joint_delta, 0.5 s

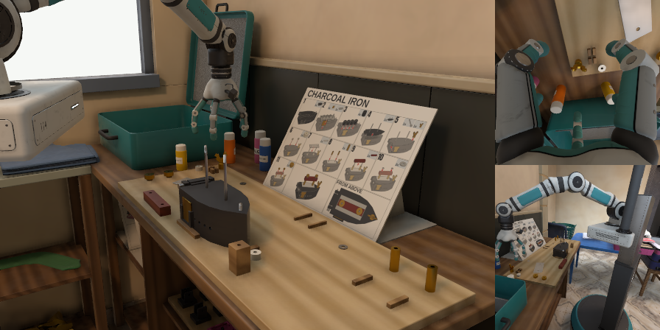R joints -55 62 58 2 59 -87, 460 584 141, -1 3 -100, -78 62 2, 136, tips 0 -76 147, 73 -24 147, 45 62 147, -45 62 147, -72 -24 147. Torso joints 768. Base. Camera 398 -746 428, 10 95 -29, 99 -10 -1

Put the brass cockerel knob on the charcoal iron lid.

R505502523519463484466t500513500i480507500m487483500r512484500l519507500 B500500500
